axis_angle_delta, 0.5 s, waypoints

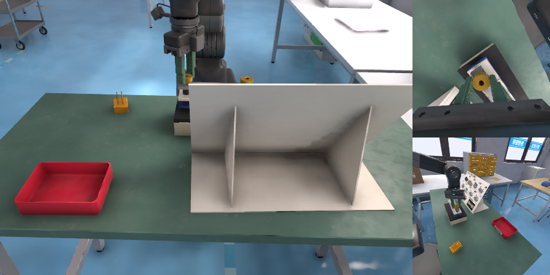R 449 -100 148, 0 0 -100, -80 59 0, 32. Base. Camera 1195 -120 485, -81 8 -58, 9 100 1

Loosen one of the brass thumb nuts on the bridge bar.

position: 0.0 0.0 0.1; rotation: 0.00 0.00 1.00 66.8; gripper: 2.2
base: 0.0 0.0 0.0
